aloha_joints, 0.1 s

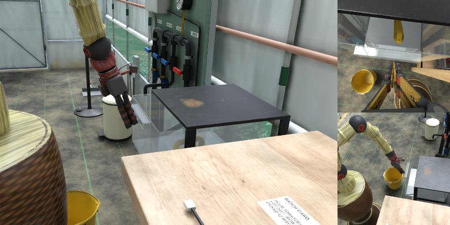R joints -1 8 54 96 111 -15 104, 549 -56 841, 27 -24 -93, -59 -81 4, 0. Torso joints 248. Camera -317 -603 1282, 84 39 -37, 43 -90 4
[-0.022, 0.134, 0.947, 1.681, 1.930, -0.264, 1.807, 0.00, 0.248]

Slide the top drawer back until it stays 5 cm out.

[0.013, 0.180, 0.907, 1.659, 1.934, -0.263, 1.766, 0.00, 0.248]
